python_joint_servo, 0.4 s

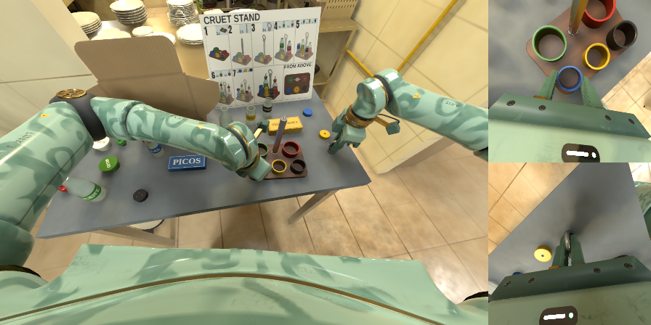R joints 78 54 -79 102 -136 104 116, 484 -287 29, 0 0 -100, -98 21 0, 7. L joints 84 19 -97 121 76 -89 89, 388 -30 37, 31 -29 -91, -70 -72 -1, 44. Torso joints 311. Base. Camera 144 3 471, 51 2 -86, 4 -100 0
right.servo_j([1.353, 0.943, -1.387, 1.773, -2.368, 1.817, 2.033])
right.gripper.move(0.007)
left.servo_j([1.459, 0.332, -1.700, 2.116, 1.326, -1.560, 1.554])
left.gripper.move(0.044)
torso.move(0.311)
base.move(0.000, 0.000, 0.000)

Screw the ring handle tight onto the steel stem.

right.servo_j([1.485, 0.905, -1.383, 1.836, -2.351, 1.970, 2.009])
right.gripper.move(0.000)
left.servo_j([1.461, 0.332, -1.701, 2.116, 1.329, -1.562, 1.555])
left.gripper.move(0.034)
